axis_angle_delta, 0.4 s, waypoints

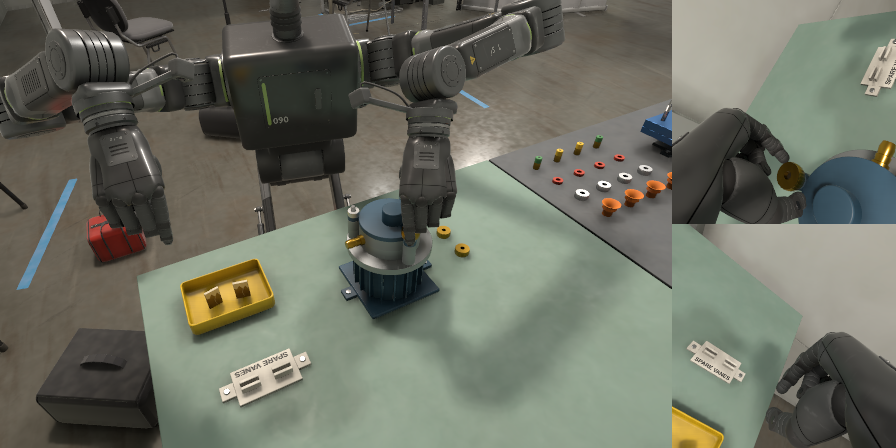R 565 -220 1049, 0 1 -100, 97 26 0, 7, tips 15 31 124, 15 63 125, 6 44 74, -10 40 66, -22 39 60. L 559 127 978, 0 0 -100, -95 32 0, 20, tips 15 -22 124, 15 -71 125, 7 -43 73, -10 -40 63, -22 -40 56. Base. Camera 1037 -51 1417, -76 10 -65, 17 98 -5

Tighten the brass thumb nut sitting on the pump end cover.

right position: 0.0 -0.1 0.0; gripper: 0.7; thumb: -0.1 0.0 0.0; index: 0.0 0.0 -0.1; middle: 0.0 -0.1 -0.1; ring: 0.0 0.0 0.0; little: 0.0 0.0 0.0
left position: 0.1 -0.1 0.1; rotation: 0.00 0.00 1.00 50.9; thumb: 0.0 0.0 0.0; index: 0.0 0.0 0.0; middle: 0.0 0.0 0.1; ring: 0.0 0.0 0.2; little: 0.0 0.1 0.4
base: 0.0 0.0 0.0
